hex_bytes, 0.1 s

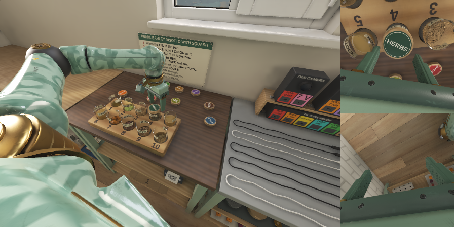R 422 581 -520, 1 100 0, -77 1 64, 110. L -60 388 446, 0 100 0, -70 0 71, 68. Base. Head 40 45. Camera 1310, 0 71 71, 100 0 0

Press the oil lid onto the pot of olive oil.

80080080080080080000070583582180080080060D800800800800800
